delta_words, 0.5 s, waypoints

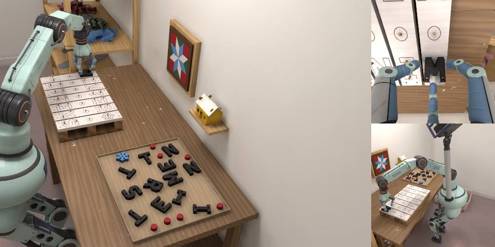R -457 963 1770, 0 100 0, 9 0 100, 61, tips 0 -39 147, 33 19 147, -33 19 147. Base. Camera 1077, 6 58 81, 100 -9 0

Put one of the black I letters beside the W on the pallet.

R right 81 up 24 near 114 ccw 5 open 1t500499500i500500500m500500500
